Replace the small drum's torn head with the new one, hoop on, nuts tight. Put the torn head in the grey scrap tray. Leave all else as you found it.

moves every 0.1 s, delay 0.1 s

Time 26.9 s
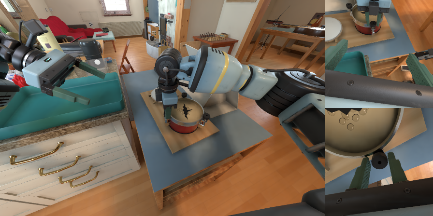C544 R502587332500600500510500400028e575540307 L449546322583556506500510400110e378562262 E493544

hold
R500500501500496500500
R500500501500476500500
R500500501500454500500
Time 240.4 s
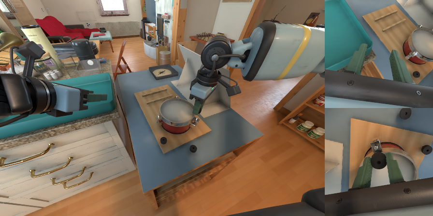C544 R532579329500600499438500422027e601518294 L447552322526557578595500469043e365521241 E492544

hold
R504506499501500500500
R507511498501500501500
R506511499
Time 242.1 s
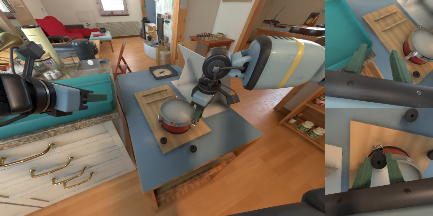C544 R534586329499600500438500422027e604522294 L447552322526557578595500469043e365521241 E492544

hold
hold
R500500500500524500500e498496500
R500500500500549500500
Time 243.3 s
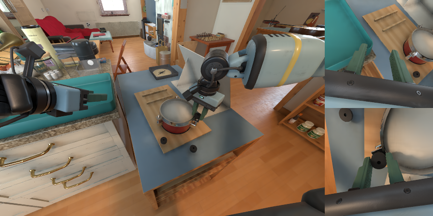C544 R534587329501600500437500578027e601516293 L447552322526557578595500469043e365521241 E492544

R500501500499557500500e498492498
R500501500499557500500
R500501500499557500500e496491498
R500501500499557500500
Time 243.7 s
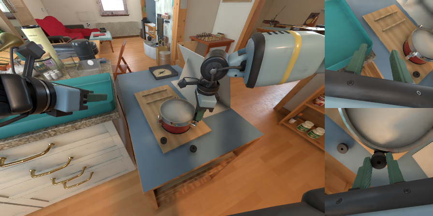C544 R534587329501600500519500598027e600513293 L447552322526557578595500469043e365521241 E492544

R500501500499558500500
R500501500499558500500e495490498
R500501500499557501500
R500501500499557501500e495489497
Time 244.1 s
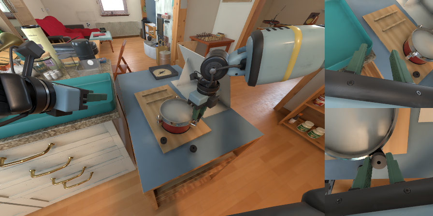C544 R534587329500600500588500548027e598509292 L447552322526557578595500469043e365521241 E492544

R500501500499558501500
R500501500499558501500
R499501500499557501500e492487496
R499501500499557501500
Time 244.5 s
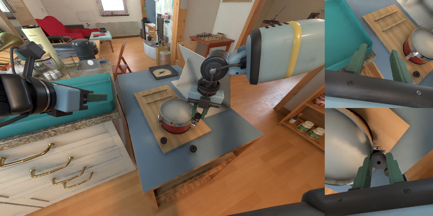C544 R534587329500600500593500463027e596504290 L447552322526557578595500469043e365521241 E492544

R499501500499557501500
R499501500500557500500
R499501500500557500500
R499501500499553501510e487485495
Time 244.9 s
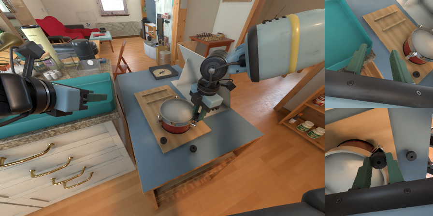C544 R534587329500600500531500405027e591498288 L447552322526557578595500469043e365521241 E492544

R499501500500533501500
R500500500500512500500
hold
hold
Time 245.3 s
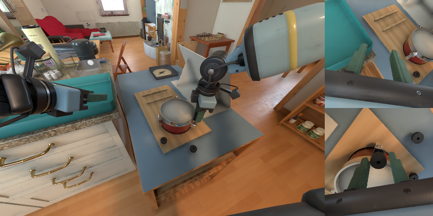C544 R534588329499600500490500400037e587493287 L447552322526557578595500469043e365521241 E492544

hold
R499500500500475499500e520524509
R500501500500450499500e535548516
R502501501500443500500e535556515
R502500501501443500500e523545510
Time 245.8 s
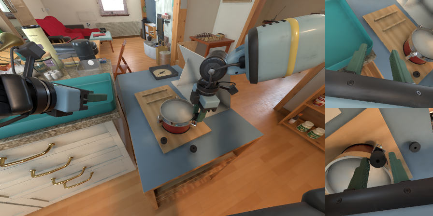C544 R534588329500600500528500404037e595504290 L447552322526557578595500469043e365521241 E492544

R501500501501443500500
R500500500501443500500
R500500500500443500500
R500500500500443500500e501504501
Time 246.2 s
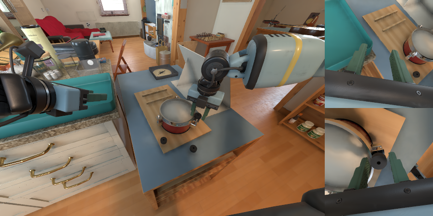C544 R534587329500600501591500460037e602517293 L447552322526557578595500469043e365521241 E492544

R500500500501443500500
R499500500501443500500
R500501500500443500500
R500500500500443500500e501505501
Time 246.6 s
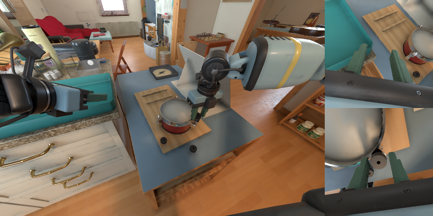C544 R534588329500600501590500545037e603520294 L447552322526557578595500469043e365521241 E492544

R500500500500443500500
R500499500500443500500
R500500500500442500500e500504501
R500500501501442500500
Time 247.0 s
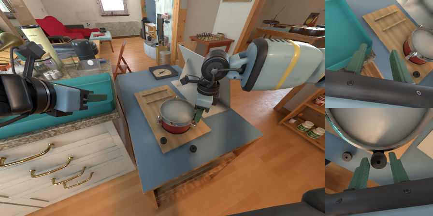C544 R534588329500600500524500597037e603523294 L447552322526557578595500469043e365521241 E492544

R500500500501443500500
R500500500500443500500e500503501
R500500500500443500500
R500500500500443500500
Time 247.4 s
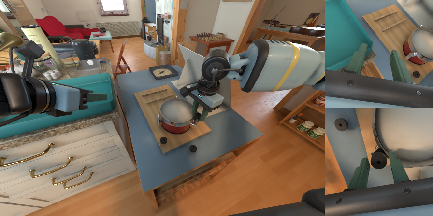C544 R534588329500600500440500580037e604525295 L447552322526557578595500469043e365521241 E492544

R500501500500443500500
R500500500500443500500e501503500
R500500500500443500500
R500499500500442500500
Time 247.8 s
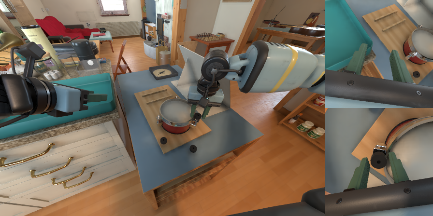C544 R534587329500600500400500506037e604527295 L447552322526557578595500469043e365521241 E492544

R500499501501443500500e499502501
R500501500501447500500
R500500500500467500500
R500500500500489500463
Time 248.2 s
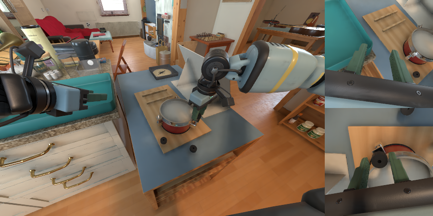C544 R534587329500600500431500428037e604529295 L447552322526557578595500469043e365521241 E492544

R500500500
hold
hold
R501501500500504499500
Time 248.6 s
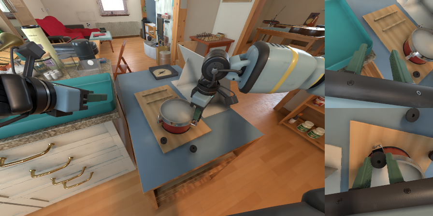C544 R534587329500600500438500421026e604529295 L447552322526557578595500469043e365521241 E492544

R501501500500524499500
R501501500499546500500e498495500
R500501500499556500500
R500501500500558500500
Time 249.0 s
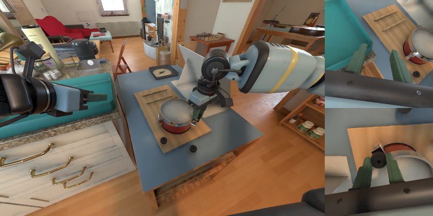C544 R534587329500600500414500448026e604528295 L447552322526557578595500469043e365521241 E492544

R500501500500557500500e500495499
R500501500499557500500
R500501500499557500500
R500501500499557500500e500496499
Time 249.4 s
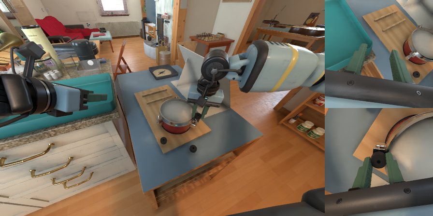C544 R534588329500600500410500543026e604526295 L447553322526557578595500469043e365521241 E492544

R499501500499557500500
R499501500500557500500e499494499
R499501500500557500500
R499501501499557501500e499494499
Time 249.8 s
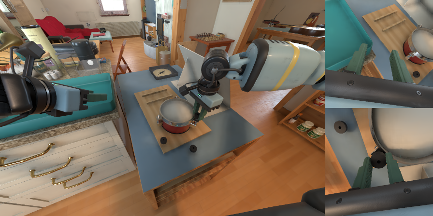C544 R534587329500600500476500597026e603523295 L447552322526557578595500469043e365521241 E492544

R499501501500557501500
R499501501500557500500
R499501501500557500500e498493499
R499501501500557500500
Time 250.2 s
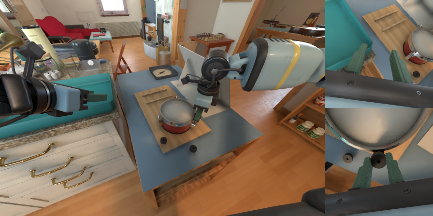C544 R534588329500600500550500587026e603522294 L447552322526557578595500469043e365521242 E492544

R499501501500557500500
R499501502500558501500e498494499
R499501502500557501500
R499501502500557501500
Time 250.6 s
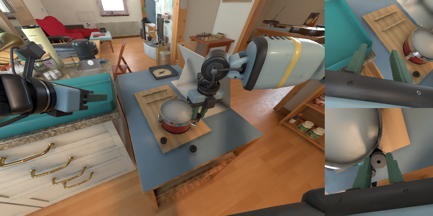C544 R534587329500600500599500517026e602519294 L447552322526557578595500469043e365521241 E492544

R500501502500557501500e497493499 L500500501
R500501502500557501500
R500501502500558501500
R500501501500557500500e496492499
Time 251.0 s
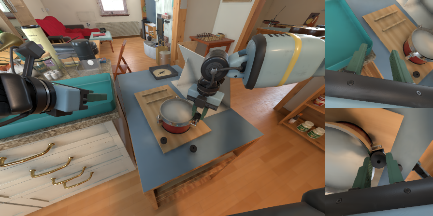C544 R534587329500600500568500427026e601515293 L447552322526557578595500469043e365521241 E492544

R500501501500557500500
R500501501500553500511e496491498
R500501501500533500500
R500500501500512501500
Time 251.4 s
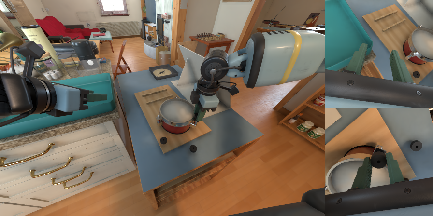C544 R534588329501600500501500400034e600512292 L447552322526557578595500469043e365521241 E492544

hold
hold
hold
R500500500500475499500
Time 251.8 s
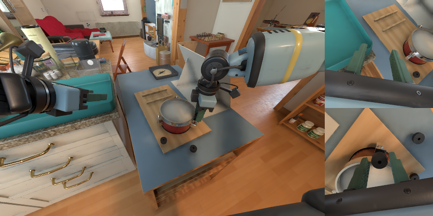C544 R534587329500600500491500400037e600511292 L447552322526557578595500469043e365521241 E492544

R500500499500451499500
R500500499500443500500e503508502
R500500500500443500500
R500500500500443500500e503506501
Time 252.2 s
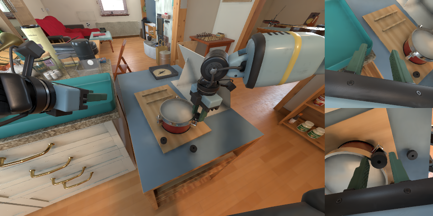C544 R534587329500600500547500412037e601514293 L447552322526557578595500469043e365521241 E492544

R500501500500443500500
R500500500501443500500
R500501500501443500500e503508501
R500500500500443500500
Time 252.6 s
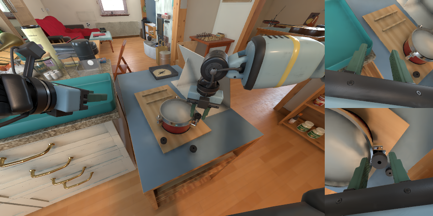C544 R534588329500600500598500480037e602518294 L447552322526557578595500469043e365521241 E492544

R500500500500443500500e501505501
R500500500500443500500
R500500500500443500500
R500500500500443500500e501505501
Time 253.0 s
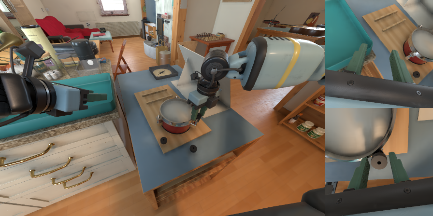C544 R534588329500600500578500563037e603521294 L447552322526557578595500469043e365521241 E492544

R500500500500443500500
R500500500500443500500
R500500500500443501500e502504500
R500500499500442501500
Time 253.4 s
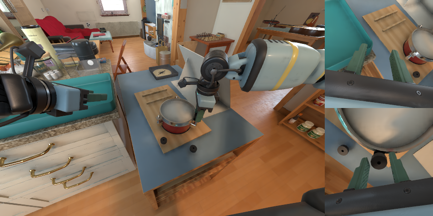C544 R534588329500600500502500600037e603524295 L447552322526557578595500469043e365521241 E492544

R500500499501443500500
R500501500501443500500e500504501
R500500501500443500500
R500500500500443500500
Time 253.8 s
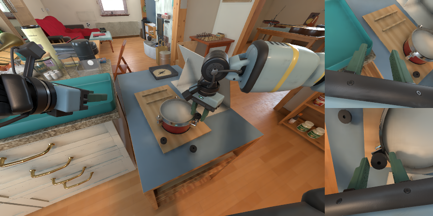C544 R534588329500600500424500565037e604526295 L447553322526557578595500469043e365521241 E492544

R500500500500442500500e500505501
R500500500500442500500
R500500500501443500500e499503501
R500500500501443500500
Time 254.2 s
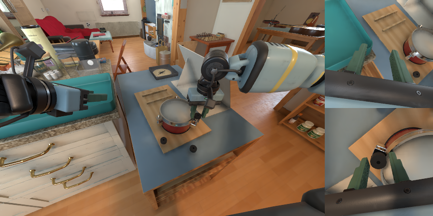C544 R534588329500600500401500483037e604528295 L447552322526557578595500469043e365521241 E492544

R500500500500447500500
R500500500500467500500e500500500
R500500500500489500463
hold
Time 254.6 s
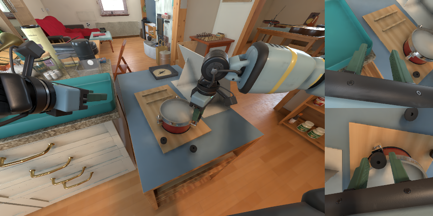C544 R534588329500600500437500423037e604529295 L447552322526557578595500469043e365521241 E492544

hold
hold
R500500500500504500500
R500500500500524500500
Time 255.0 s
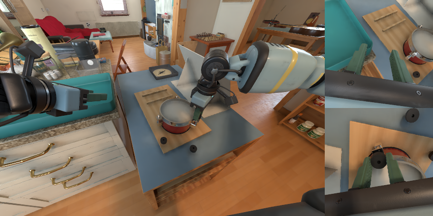C544 R534587329500600500438500422027e604528295 L447552322526557578595500469043e365521241 E492544

R500500499500546500500
R500500499500555500500e498495500
R499500499500557500500
R499500499499557500500
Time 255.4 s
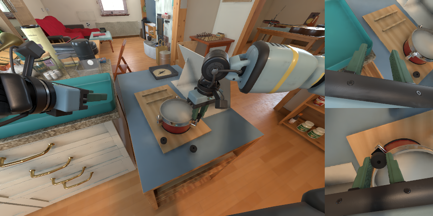C544 R534588329500600500405500469027e604528295 L447552322526557578595500469043e365521241 E492544

R499500500499557500500e498495500
R499500500499557500500
R499500500499557500500
R499500500499558500500e499494499
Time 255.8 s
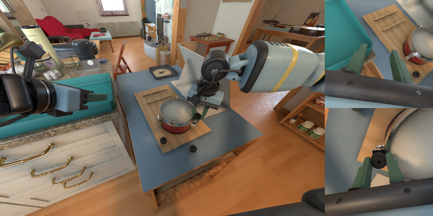C544 R534588329500600500415500553027e604526295 L447552322526557578595500469043e365521241 E492544

R499501500499558500500
R499501500499557500500
R499501500499557500500e498495500
R499501500499557500500
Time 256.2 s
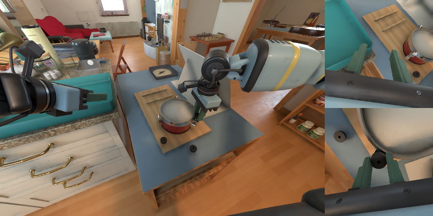C544 R534587329500600500487500599027e603524295 L447552322526557578595500469043e365521241 E492544

R499501500499557500500e498493499
R499501500499557501500
R499501501499557501500
R499501501499558501500e498493499
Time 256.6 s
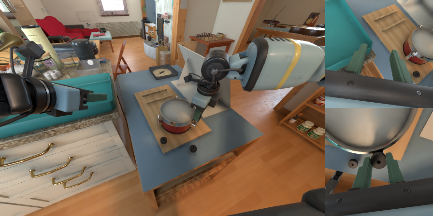C544 R534587329500600500575499566027e603521294 L447552322526557578595500469043e365521241 E492544

R499501501499558501500
R499501501500557501500
R499501501500557501500
R499501501500558501500e497493499
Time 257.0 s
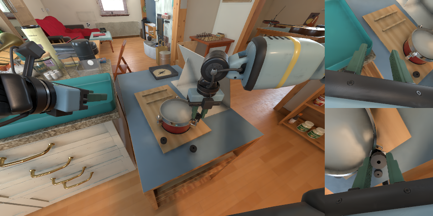C544 R534588329500600500600500496027e602518294 L447552322526557578595500469043e365521241 E492544

R499501501500558501500
R499501501500557501500
R499501501500557501500e497491498
R499501501500557501500
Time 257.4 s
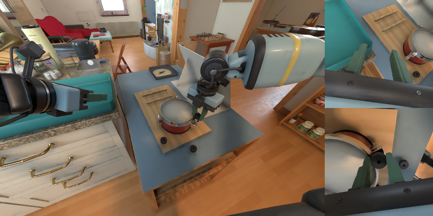C544 R534588329501600500560500420027e601515293 L447552322526557578595500469043e365521241 E492544

R499501501500553501510
R499501500500533501500
R500500500500511500500
R501500500500502500500
